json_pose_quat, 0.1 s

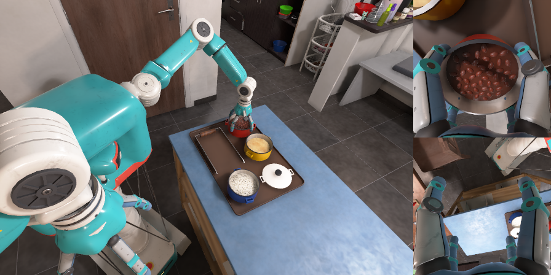R 404 -110 1263, 0 0 -100, 0 100 0, 126, tips 0 -73 123, 72 0 123, 0 72 123, -72 0 123. L 257 642 851, 1 -1 -100, -16 -99 0, 118, tips 0 67 125, 64 0 123, 0 -64 123, -65 0 123. Base. Camera 586 -118 1632, -39 55 -74, 81 59 2
{"right": {"position": [0.404, -0.110, 1.263], "rotation": [0.001, 0.000, -1.000, -0.001], "gripper": 0.126, "thumb": [0.000, -0.073, 0.123], "index": [0.072, 0.000, 0.123], "middle": [0.000, 0.072, 0.123], "ring": [-0.072, 0.000, 0.123]}, "left": {"position": [0.257, 0.642, 0.851], "rotation": [0.003, 0.997, -0.081, 0.005], "gripper": 0.118, "thumb": [0.000, 0.067, 0.125], "index": [0.064, 0.000, 0.123], "middle": [0.000, -0.064, 0.123], "ring": [-0.065, 0.000, 0.123]}, "base": [0.000, 0.000, 0.000]}

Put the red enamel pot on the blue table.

{"left": {"position": [0.258, 0.640, 0.867], "rotation": [0.003, 0.997, -0.077, 0.005], "gripper": 0.102, "thumb": [0.000, 0.034, 0.127], "index": [0.011, 0.000, 0.115], "middle": [0.000, -0.011, 0.115], "ring": [-0.012, 0.000, 0.116]}}
